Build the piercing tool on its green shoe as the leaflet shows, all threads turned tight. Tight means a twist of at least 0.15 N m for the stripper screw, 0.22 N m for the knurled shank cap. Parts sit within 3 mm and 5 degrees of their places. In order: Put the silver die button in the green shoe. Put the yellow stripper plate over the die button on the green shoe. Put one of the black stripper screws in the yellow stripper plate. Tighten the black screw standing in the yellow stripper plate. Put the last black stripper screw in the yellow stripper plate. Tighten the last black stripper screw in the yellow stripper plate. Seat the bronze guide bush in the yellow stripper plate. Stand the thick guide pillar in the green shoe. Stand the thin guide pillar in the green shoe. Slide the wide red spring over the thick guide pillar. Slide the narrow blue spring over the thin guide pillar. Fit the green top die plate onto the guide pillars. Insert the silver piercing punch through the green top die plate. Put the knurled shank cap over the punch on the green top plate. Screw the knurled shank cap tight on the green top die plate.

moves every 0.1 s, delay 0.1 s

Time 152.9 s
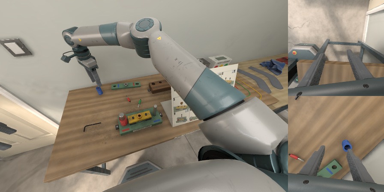C548 R421608369500600499424501565059e503532340 L357609281500600500452500588060e335540199 E483548

R483511521
R491507511501502500500
hold
hold
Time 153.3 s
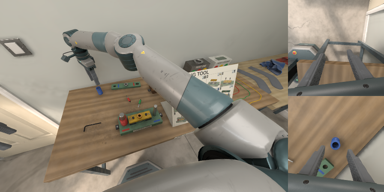C548 R415611376500600499427500568059e489541333 L357609281500600500452500588060e335540199 E483548

hold
hold
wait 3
R502498497
hold
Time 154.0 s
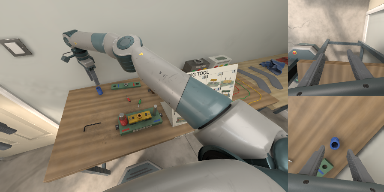C548 R415612376500600500427500568059e488542332 L357609281500600500452500588060e335540199 E483548

hold
R503499498
hold
hold
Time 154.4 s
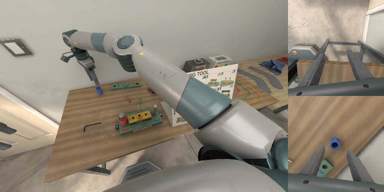C548 R415611376500600500427500568059e488541332 L357609281500600500452500588060e335540199 E483548

R503510498
R504521497
R504535496
R504541497
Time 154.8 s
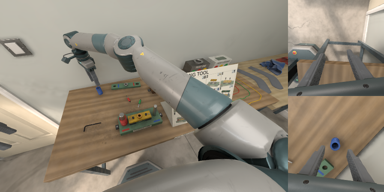C548 R415614376500600500427500568059e489542333 L357609281500600500452500588060e335540199 E483548

R503539498
R502531499
R502519498
hold
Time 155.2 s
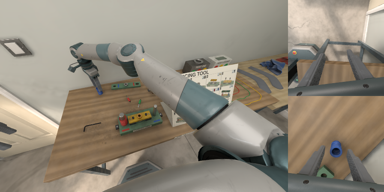C548 R415627375500600500427500568059e489549334 L357609281500600500452500588060e335540199 E483548

hold
R502499499
hold
hold
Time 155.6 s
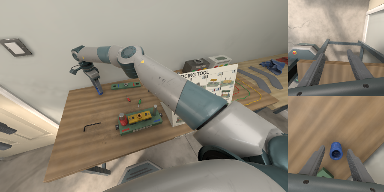C548 R415629375500600500427500568059e490550334 L357609281500600500452500588060e335540199 E483548

hold
R502499499501500500460
R502499499501500501460
R502499499500500501460
R503499499500500500469
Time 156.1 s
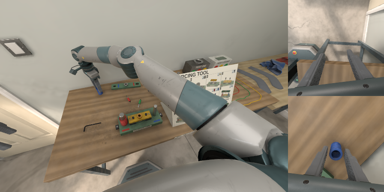C548 R415629375500600500427500568031e490550334 L357609281500600500452500588060e335540199 E483548

R502498498500500500500
hold
R503493498
R504483498
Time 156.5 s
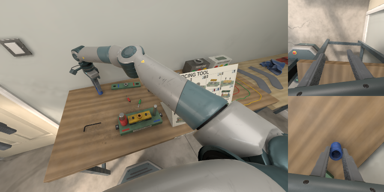C548 R415629375500600500427500568031e490550334 L357609281500600500452500588060e335540199 E483548

R511473495
R522468488500499500500
R534466483500498500500
R546467476
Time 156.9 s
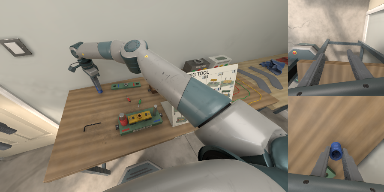C548 R418623374500600501427499568031e495544337 L357610281500600500452500588060e335540199 E483548

R554469472499497500500
R559470469
R561471468498497500500e563462515
R561471468499497500500e560464510
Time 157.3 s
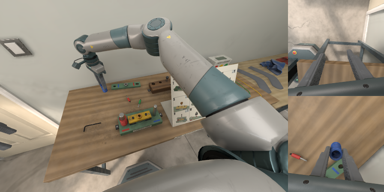C548 R433613366500600502425499566031e515531346 L357609281500600500452500588060e335540199 E483548

R561471468499497499500
R561471467499497499500
R561471468499497499500
R561471468499497500500
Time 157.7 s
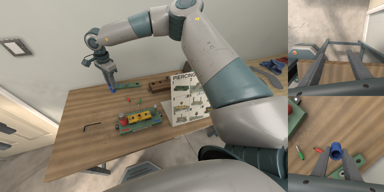C548 R452604356499600502423499564031e535518348 L357609281500600500452500588060e335540199 E483548

R561472468499497500500
R562474468499497499500
R562477468499497499500
R563481467499497499500
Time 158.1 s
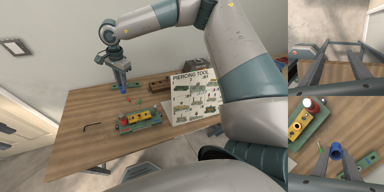C548 R471595346499600501421498561031e555510347 L357609281500600500452500588060e335540199 E483548

R564486467499497500500
R565492466499497500500
R565498466499497499500
R563504467499497499500e555502486
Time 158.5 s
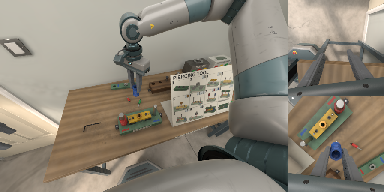C548 R491590336499600501419498558031e575507343 L357609281500600500452500588060e335540199 E483548

R558508470499497499500
R547509475
R535508481499498499500
R521505489
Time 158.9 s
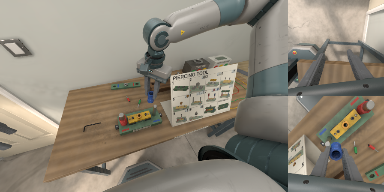C548 R509593326499600501417499556031e592508339 L357609281500600500452500588060e334540199 E483548

hold
hold
hold
hold
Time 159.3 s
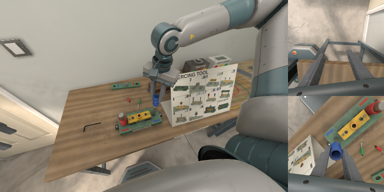C548 R514594323500600500416500555031e596510337 L357610281500600500452500588060e334540199 E483548

hold
hold
hold
R501499500
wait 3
R501506500
R501513500500500501500
R501516500
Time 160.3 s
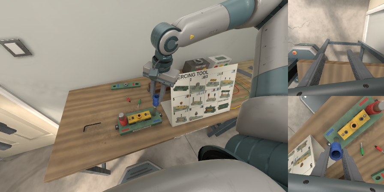C548 R514594323500600500416500555031e596510338 L357610281500600500452500588060e334540199 E483548

R501516499
R501519499
R501526499
R501535500e492517510
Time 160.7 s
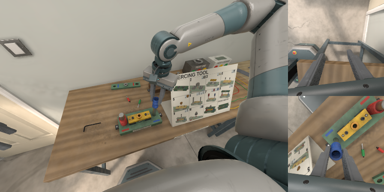C548 R514600323500600500416500555031e595513339 L357610281500600500452500588060e334540199 E483548

R501540500e491522512
R501543500e490523512
R501541499e492528513
R501533499e493523510
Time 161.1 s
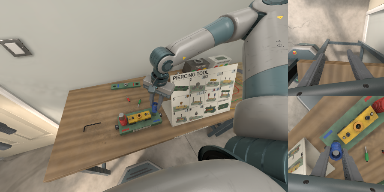C548 R514612324500600500416500555031e593520343 L357609281500600500452500588060e334540199 E483548

R501524499
R501513499
hold
hold
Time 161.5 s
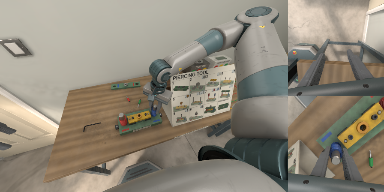C548 R514622324500600500416500555032e591526346 L357609281500600500452500588060e334540199 E483548

hold
hold
Re497494499
Re493482497
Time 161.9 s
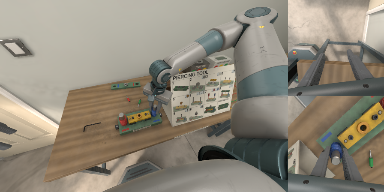C548 R514622324500600500416499555031e591526346 L357609281500600500452500588060e334540199 E483548

Re486468494
Re482461492
Re479458490
Re476458488
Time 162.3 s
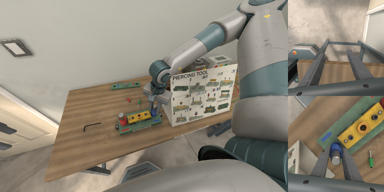C548 R514622324499600500416499555031e588518345 L357610281500600500452500588060e334540199 E483548

Re473458487
Re473461487
hold
hold
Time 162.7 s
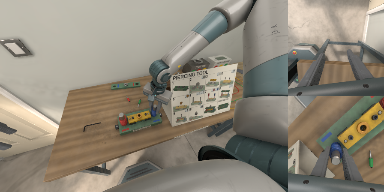C548 R514622324499600500416499555031e580504341 L357610281500600500452500588060e334540199 E483548

hold
hold
R502502500500500500540
R502502500500500500540
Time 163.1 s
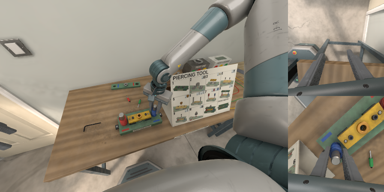C548 R514622324499600500416499555031e578500339 L357609281500600500452500588060e334540199 E483548

R502501500500500500540
R501499499500500500511
R501497499
R501489499e506498497
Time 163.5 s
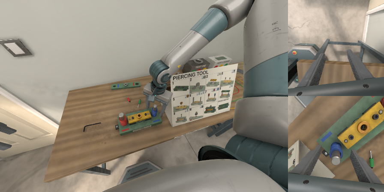C548 R514622324500600500416500555078e578501339 L357609281500600500452500588060e334540199 E483548

R501477499e517500495
R501461499e530502492
R500448501500501500500e531495487
R494447510500504500500
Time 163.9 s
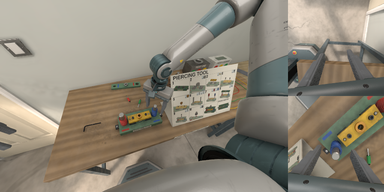C548 R514614324500600500416500555078e583500338 L357609281500600500452500588060e335540199 E483548

R485455521500507500500
R475476534500512500500
R467495546500515500500
R462510553500518500500
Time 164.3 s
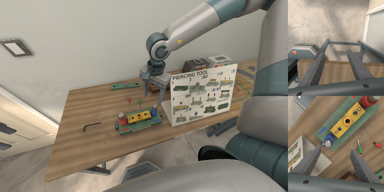C548 R509602331500600500421500562078e586497335 L357609281500600500452500588060e334540199 E483548

R460515555500519500500e456513519
R460517555501519500500e455514518
R460516555501519501500e455516517
R460516555501519501500
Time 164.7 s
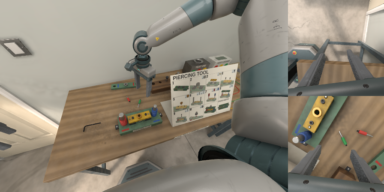C548 R496606349500600499436501577078e574500340 L357609281500600500452500588060e334540199 E483548

R460517556501519501500
R461517556501519500500
R461517556501519500500
R460517556502519500500
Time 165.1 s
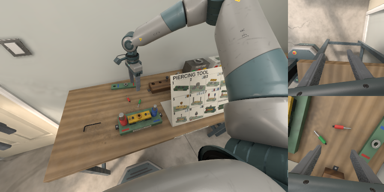C548 R483611367500600499454501589078e559507345 L357609281500600500452500588060e335540199 E483548

R460517556502519501500
R462516554502518501500
R464515551501517501500
R471512542501515501500
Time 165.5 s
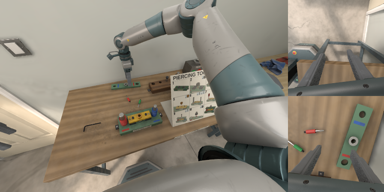C548 R470617385500600499473501596078e544517349 L357609281500600500452500588060e335540199 E483548

R478510531501511500500
R488505518502507500500
R494502508
hold
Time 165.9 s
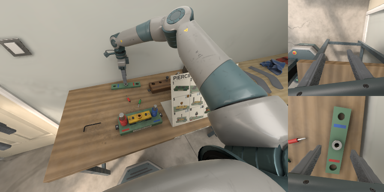C548 R463620395500600500485501599078e532527350 L357609281500600500452500588060e335540198 E483548

hold
hold
hold
R501511500
R502523499
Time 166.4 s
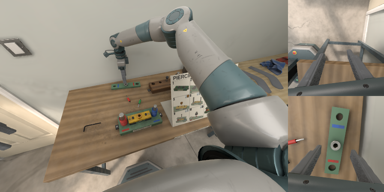C548 R462620396500600501486499599078e531527350 L357609281500600500452500588060e335540199 E483548

R502537499
R502544499
R501541499
R501533499
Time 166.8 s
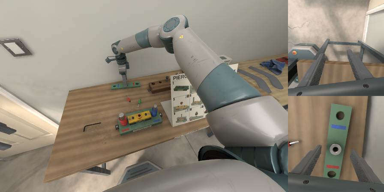C548 R462632396500600500486500599078e530532351 L357609281500600500452500588060e335540199 E483548

R501519499
R501508499500499500500
hold
hold
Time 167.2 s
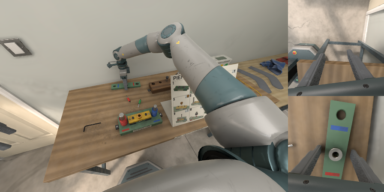C548 R462638395500600500485500599078e529538352 L357609281500600500452500588060e335540198 E483548

hold
R502500499500500501460
R502499499500500501460
R502499499500500500460
